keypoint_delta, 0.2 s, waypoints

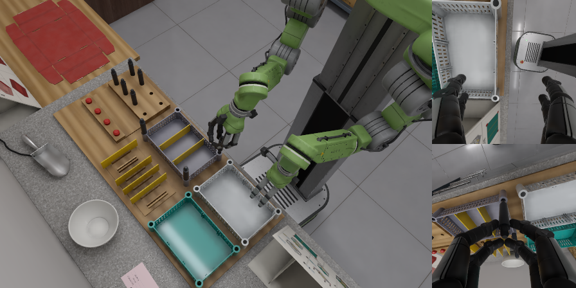R 71 1026 570, -33 93 -18, 46 -1 -89, 15, tips 18 -14 146, 18 16 147, -18 8 144, -18 -8 144. L 250 1051 431, -5 100 5, 74 0 67, 126, tips 18 74 147, 18 -74 147, -18 -74 147, -18 74 147. Base. Camera 1184, 6 88 48, 100 -6 0

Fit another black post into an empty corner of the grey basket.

R500507501506499487493499512t500506498i500491497m500499500r500501500 L501500499497500502499500500 B500501500
